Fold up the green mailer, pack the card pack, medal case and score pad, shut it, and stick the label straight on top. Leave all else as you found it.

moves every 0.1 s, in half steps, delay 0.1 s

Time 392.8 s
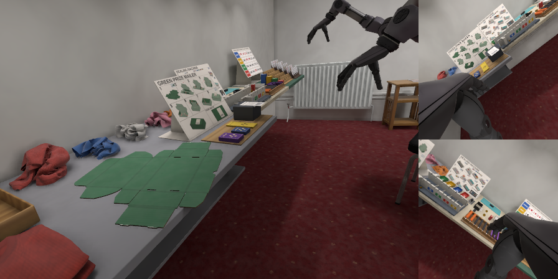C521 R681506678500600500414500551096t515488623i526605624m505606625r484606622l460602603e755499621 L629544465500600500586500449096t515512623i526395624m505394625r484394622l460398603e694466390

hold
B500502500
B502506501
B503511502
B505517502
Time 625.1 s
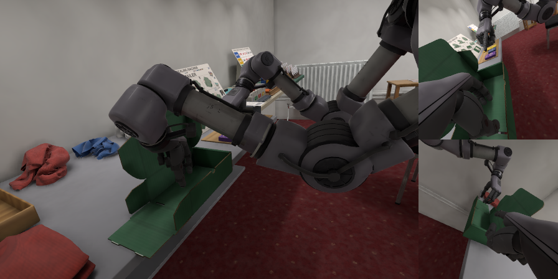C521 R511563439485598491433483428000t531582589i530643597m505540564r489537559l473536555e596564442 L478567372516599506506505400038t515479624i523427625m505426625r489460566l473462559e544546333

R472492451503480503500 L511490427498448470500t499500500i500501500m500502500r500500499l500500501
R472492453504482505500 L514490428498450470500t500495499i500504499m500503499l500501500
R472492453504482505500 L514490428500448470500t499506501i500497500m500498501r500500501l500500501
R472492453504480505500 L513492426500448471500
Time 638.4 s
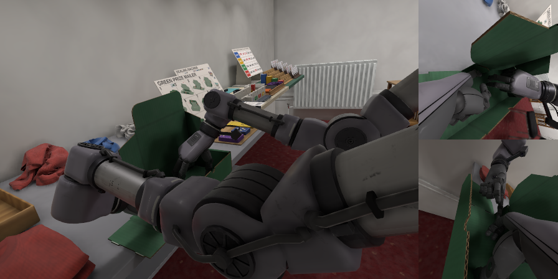C521 R480587406491599512413498450065t514507624i524587625m505588625r489541564l473538558e567549367 L472573377593511534533436431000t531418589i530358598m505460564r489462559l473464554e505540300

Li500502503
Li500500501
Li500499498
Li501496494
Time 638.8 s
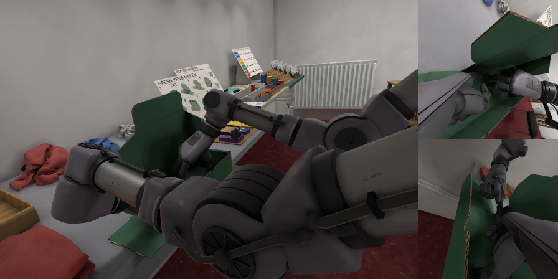C521 R480587406491599512413498450065t514507624i524587625m505588625r489541564l473538558e567549367 L472573377593511534533436431000t531418589i530359600m505460564r489462559l473464554e505540300

Li501495493
Li501494491
Li501495493
Li500497497
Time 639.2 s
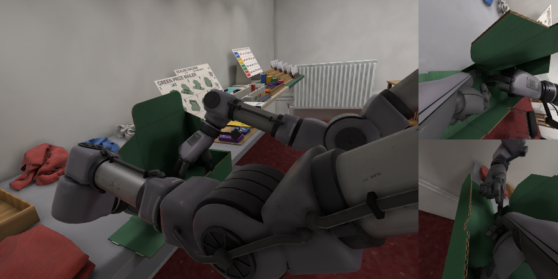C521 R480587406491599512413498450065t514507624i524587625m505588625r489541564l473538558e567549367 L472573377593511534533436431000t531418589i531354593m505460564r489462559l473464554e505540300

Li500502504
Li499505507
Li499508509
Li499507508
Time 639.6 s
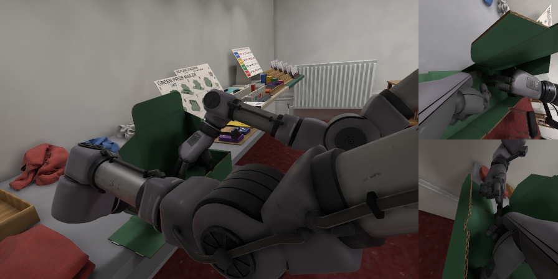C521 R480587406491599512413498450065t514507624i524587625m505588625r489541564l473538558e567549367 L472573377593511534533436431000t531418589i530361601m505460564r489462559l473464554e505540300

L505502491i500503503
L511502480i500497497
L515500469i501493492
L513500461i501493491
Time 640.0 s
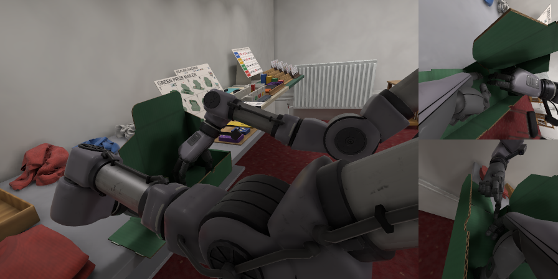C521 R480587406491599512413498450065t515507624i524587625m505588625r489541564l473538558e567549367 L474573373593512534534436431000t531418589i530359600m505460564r489462559l473464554e508545297

L504500461i501495493
L498502461i501496493
L493502464i500499499
L490502467i500502503
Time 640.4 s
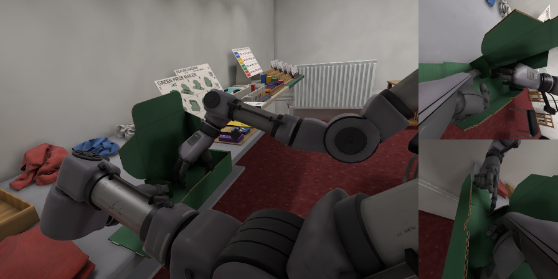C521 R480587406491599512413498450065t514507624i524587625m505588625r489541564l473538558e567549367 L473573366593512535534436431000t531418589i531354592m505460564r489462559l473464554e509549291

L489500476501498497500
L489500481499496498500
L494502487500496500500
hold
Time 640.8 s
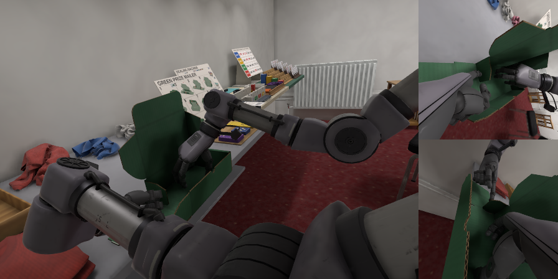C521 R480587406491599512413498450065t515507624i524587625m505588625r489541564l473538558e567549367 L471573362592511537535436431000t531418589i530357596m505460564r489462559l473464554e508550288

hold
hold
L502508475503506521500
L505516452506514543500
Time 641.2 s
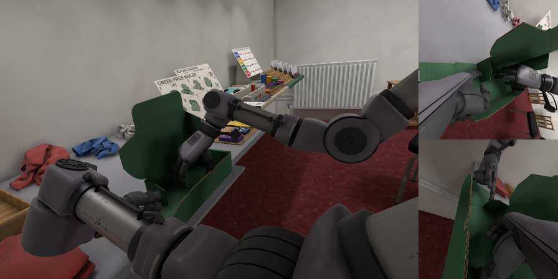C521 R480587406491599512413498450065t515507624i524587625m505588625r489541564l473538558e567549367 L470573360592516535538439430000t531418589i530357596m505460564r489462559l473464554e508551286

L506520440506518552500
L506522440507520554500
L506520440508520553500
L508520439508520551500
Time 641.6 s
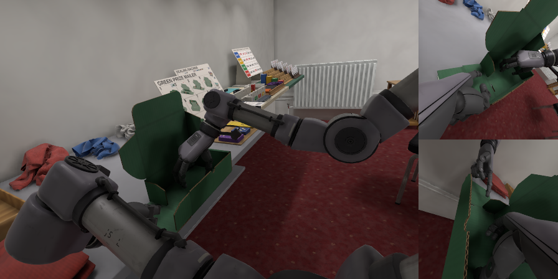C521 R480587406491599512413498450066t515507624i524587625m505588625r489541564l473538558e567549367 L471579347583550525548460422000t531418589i530357596m505460564r489462559l473464554e514558278

L509522441508518551500
L511522440506518552500
L511522440507520550500
L515522441506518548500
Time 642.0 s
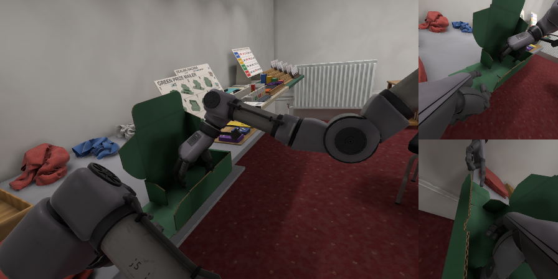C521 R480587406491599512413498450065t515507624i524587625m505588625r489541564l473538558e567549367 L471585333558579518547485413000t531418589i530357596m505460564r489462559l473464554e521565266

L537516451505508531500
L563512461502498510500
L577510466500494500500
L575508471499494498500
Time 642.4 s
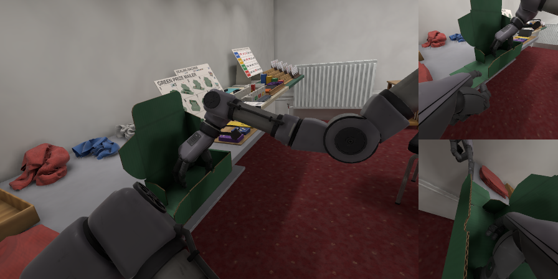C521 R480587406491599512413498450065t515507624i524587625m505588625r489541564l473538558e567549367 L483587325550585519549491413000t531418589i530357596m505460564r489462559l473464554e533570254

L558508502
L538512540
L527512565
L525512561
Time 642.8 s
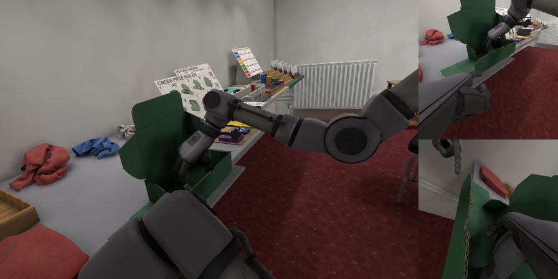C521 R480587406491599512413498450066t514507624i524587625m505588625r489541564l473538558e567549367 L491589334550584520550491414000t531418589i530357596m505460564r489462559l473464554e543573262

L517508534
L507502510
hold
hold
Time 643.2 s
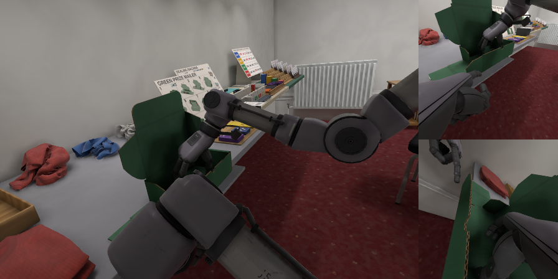C521 R480587406491599512413498450066t514507624i524587625m505588625r489541564l473538558e567549367 L492590337550584520549491414000t531418589i530357596m505460564r489462559l473464554e546574269

L485500500
L467500504
L460500503499508507500
L463502501498518516500
